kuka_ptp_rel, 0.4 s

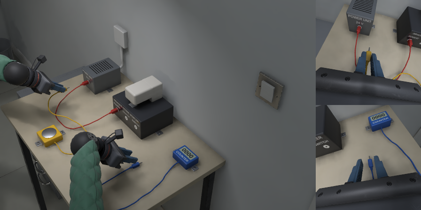R joints 85 17 -98 103 -147 69 82, 814 177 63, 71 24 -66, 32 -95 0, 30. L joints 107 97 -117 136 -146 66 77, 597 566 109, 68 31 -66, 42 -91 1, 13. Torso joints 583. Camera 689 -754 1082, 18 75 -64, 97 -22 1

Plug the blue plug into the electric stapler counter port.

R: PTP_REL {A1 -0.65, A2 -0.11, A3 -0.21, A4 -0.47, A5 -0.69, A6 -0.38, A7 0.08}
L: PTP_REL {A1 0.01, A2 -0.04, A3 0.01, A4 0.02, A5 0.02, A6 0.06, A7 0.01}
L: GRIP(0.0)
